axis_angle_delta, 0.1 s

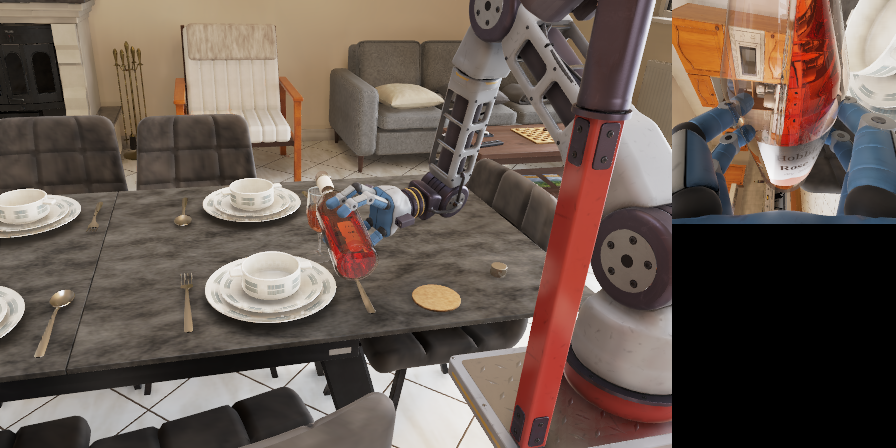R 668 325 924, -35 93 -6, 16 0 -99, 56, tips 18 -36 146, 18 37 146, -18 40 146, -18 -39 146. Base. Camera -209 543 1346, 88 -22 -42, -23 -97 3

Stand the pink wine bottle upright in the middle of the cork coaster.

position: 0.2 -0.1 -0.4; rotation: -0.01 -1.00 0.00 7.6; gripper: 4.2; thumb: 0.0 3.2 -1.0; index: 0.0 -4.9 -2.0; middle: 0.0 -5.1 -1.9; ring: 0.0 4.7 -1.7
base: 0.0 0.0 0.0
